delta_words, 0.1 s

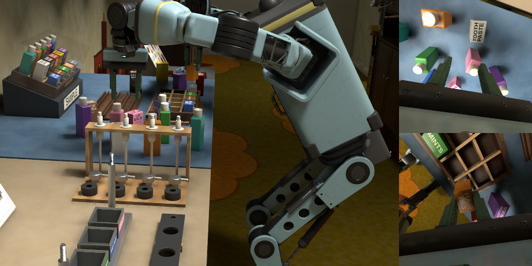R -7 394 1939, -1 100 1, -93 -1 36, 29. L -178 381 1461, 0 100 1, -100 0 -1, 52. Base. Camera 525, 1 31 95, 100 -4 0

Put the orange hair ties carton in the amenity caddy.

R right 1 down 6 near 29 ccw 14 close 6 L left 13 down 17 near 38 tipnear 1 ccw 9 B500500500
